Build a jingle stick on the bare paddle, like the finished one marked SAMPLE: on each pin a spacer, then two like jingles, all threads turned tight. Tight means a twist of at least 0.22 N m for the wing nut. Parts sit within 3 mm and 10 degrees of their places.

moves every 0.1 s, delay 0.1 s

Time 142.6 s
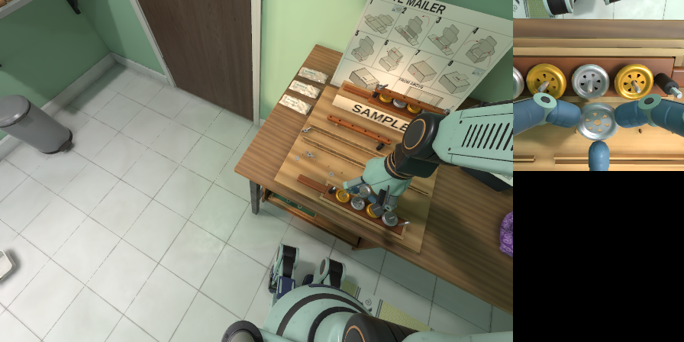C566 R572630297500600501447499585032t500475632i521511632m479513632e557502242

hold
Rt500501499i498500499m503498498
R500500500
R500500499
R499501498i498499499m502498499
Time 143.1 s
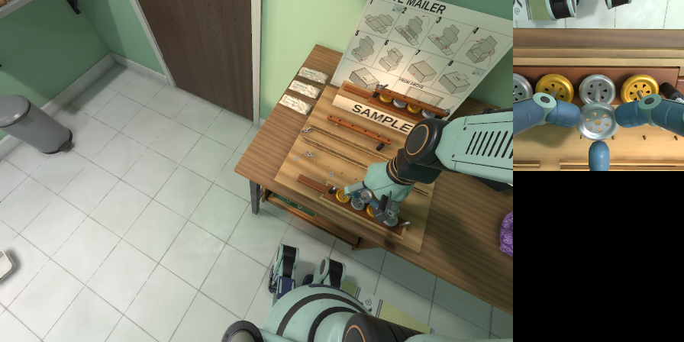C566 R573630296500600500447500585033t500475632i521512632m480512632e557502241

R498502496
R498502495
R498502496
R499503497
R499505497
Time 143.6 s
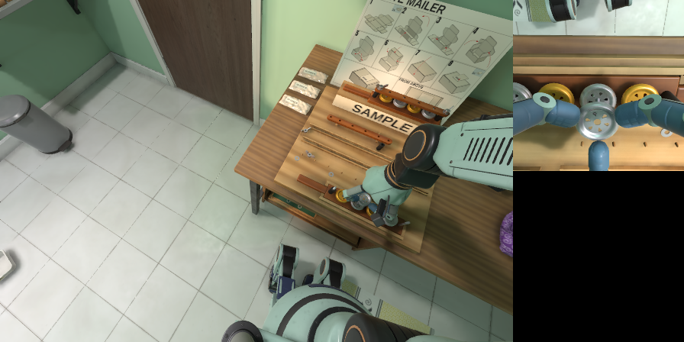C566 R572631294500600500447500585033t500475632i521512632m479512632e557502240

R499506498
R499506499
R500505500
R500505500
R500505500
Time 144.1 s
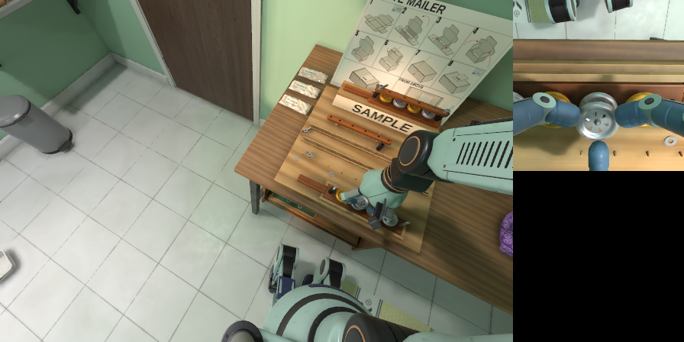C566 R571634293500600500447500585033t500475632i521512632m479512632e557502242

R500506500
R500506500
R500506500
R500504500t500501500i499499500m501499500
R500502500t500499500i501500500m499500500
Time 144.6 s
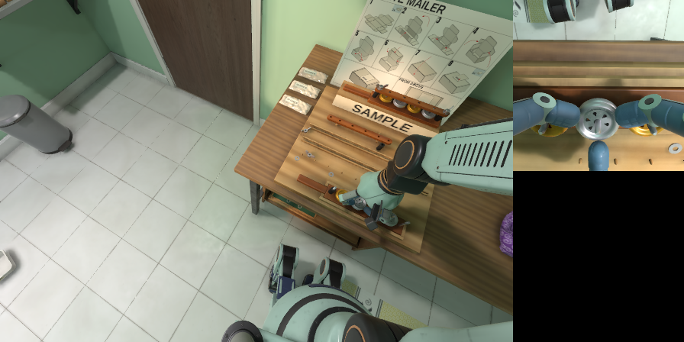C566 R571638293500600500447500585033t500475632i521512632m479512632e558503246

Rt500497500i502501500m498501500
Ri503502500m497502500
Ri503502500
Rm498501500
Rt500504501i498499500m502499501
R502495503500502500500t500506501i496498500m504498500
